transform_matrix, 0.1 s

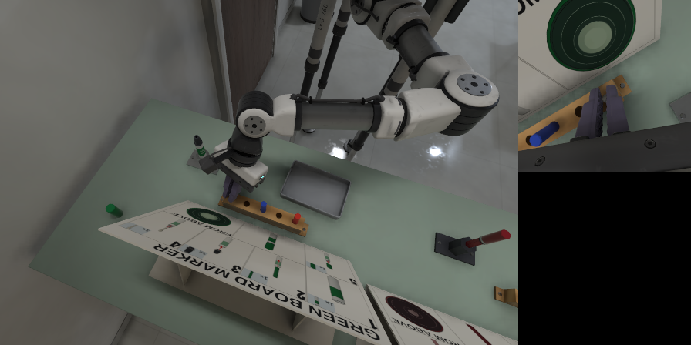R 806 -73 69, 40 -6 -91, -14 -99 1, 7. Camera 974 95 644, -39 -22 -89, -52 86 2
matrix: 0.906 -0.136 0.401 0.806 -0.122 -0.991 -0.060 -0.073 0.406 0.006 -0.914 0.069; gripper: 0.007

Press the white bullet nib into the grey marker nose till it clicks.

matrix: 0.906 -0.137 0.401 0.807 -0.123 -0.991 -0.060 -0.073 0.406 0.006 -0.914 0.088; gripper: 0.000
